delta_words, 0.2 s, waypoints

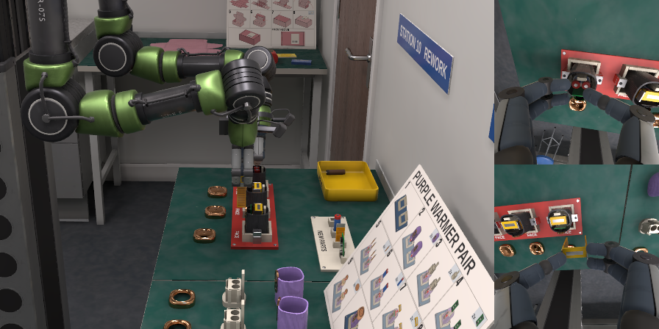R -3 552 1235, 0 100 3, 0 3 -100, 26, tips 0 -22 130, 12 21 131, -12 21 131. L 33 622 1499, -1 99 10, 1 10 -99, 17, tips 0 17 129, 12 -16 130, -12 -16 130. Base. Camera 706, 1 39 92, 100 -1 0

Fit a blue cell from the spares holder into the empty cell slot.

R right 7 down 3 away 59 tipaway 0 close 15t500524484i500480489m500481490 L left 1 up 26 away 37 tipnear 1 ccw 1 tipright 1 close 1t500500500i500500500m500501500 B500500500
